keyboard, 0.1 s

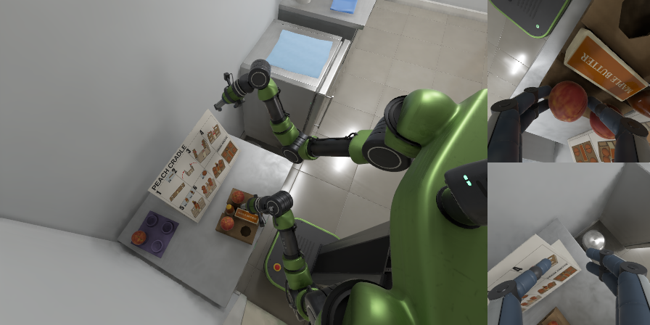R -98 738 621, -30 90 30, 86 12 50, 51, tips 0 -35 145, 12 34 146, -12 33 146. L 10 975 269, -5 95 31, -99 0 -15, 50, tips 0 34 145, 12 -33 147, -12 -33 147. Base. Camera 1036, -4 90 44, 100 4 0

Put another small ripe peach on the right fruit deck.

L> z4 thumb 0 2 0 index 0 -1 0 middle 0 -1 0
